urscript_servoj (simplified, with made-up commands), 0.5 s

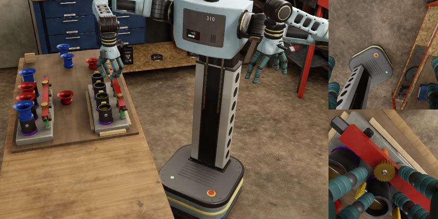R joints 106 74 -104 122 -88 87 138, 410 -287 983, 5 0 -100, 0 100 0, 36, tips 18 -26 131, 19 26 131, -19 20 130, -19 -20 130. L joints 126 82 -95 117 -71 114 9, 355 352 1132, 0 0 -100, 87 -50 0, 112, tips 19 66 131, 19 -66 131, -19 -66 131, -19 66 131. Torso joints 695. Base. Camera 1500 612 1702, -73 -42 -54, -50 86 1
right: servoj([1.8562, 1.2956, -1.8140, 2.1336, -1.5305, 1.5177, 2.4020])
right: rq_move(172)
right: set_thumb([0.018, -0.026, 0.131])
right: set_index([0.019, 0.026, 0.131])
right: set_middle([-0.019, 0.020, 0.130])
right: set_ring([-0.019, -0.020, 0.130])
left: servoj([2.2006, 1.4383, -1.6642, 2.0495, -1.2326, 1.9929, 0.1594])
left: rq_move(0)
left: set_thumb([0.019, 0.066, 0.131])
left: set_index([0.019, -0.066, 0.131])
left: set_middle([-0.019, -0.066, 0.131])
left: set_ring([-0.019, 0.066, 0.131])
set_torso([0.695])
set_base([0.000, 0.000, 0.0000])

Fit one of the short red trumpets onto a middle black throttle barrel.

right: servoj([1.8965, 1.5995, -1.7538, 2.2036, -1.4964, 1.6907, 1.8508])
right: rq_move(86)
right: set_thumb([0.019, -0.045, 0.131])
right: set_index([0.019, 0.045, 0.131])
right: set_middle([-0.019, 0.045, 0.131])
right: set_ring([-0.019, -0.045, 0.131])
left: servoj([2.2014, 1.4400, -1.6635, 2.0514, -1.2320, 1.9935, 0.1601])
set_base([0.000, 0.000, -0.0001])
